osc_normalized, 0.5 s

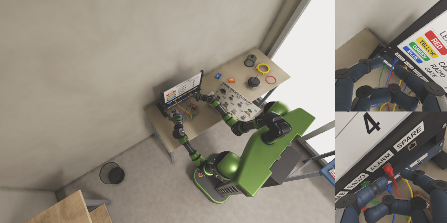R 717 -233 1024, 71 -14 -69, -55 -73 -41, 0, tips 0 -14 145, 12 23 146, -12 -22 98. L 661 95 1151, 81 -21 -55, 14 -83 53, 0, tips 0 13 146, 12 -21 146, -12 22 97. Base. Camera 146 537 2552, 35 -27 -89, -68 -73 -5

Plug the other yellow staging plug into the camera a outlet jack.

[0.034, -0.008, -0.051, 0.000, 0.000, 0.000, 1.00, 0.000, 0.000, 0.000, 0.000, 0.000, 0.000, 0.000, 0.000, 0.000, 0.000, 0.000, 0.000, 0.000, 0.000, 0.000, 1.00, 0.000, 0.000, 0.000, 0.000, 0.000, 0.000, 0.000, 0.000, 0.000, 0.000, 0.000, 0.000]
